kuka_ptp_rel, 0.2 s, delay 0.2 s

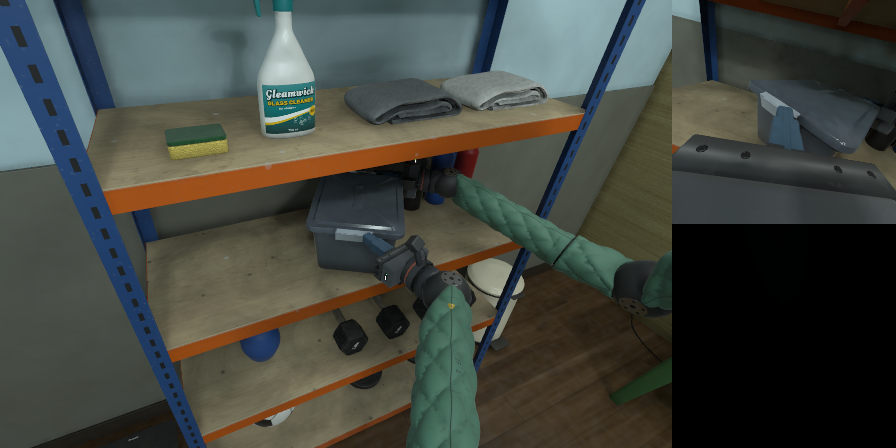R joints 2 28 27 83 101 -36 14, 770 -731 143, 99 12 -2, -2 0 -100, 0. L joints 43 0 -87 85 -48 -54 -88, 699 -400 155, 86 -50 0, -50 -86 0, 0. Torso joints 890. Camera 561 212 638, 27 -77 -58, -93 -35 3

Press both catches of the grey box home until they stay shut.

R: PTP_REL {A1 -0.42, A2 0.92, A3 -0.55, A4 0.65, A5 -0.89, A6 0.02, A7 1.84}
R: GRIP(0.1)
L: GRIP(1.3)
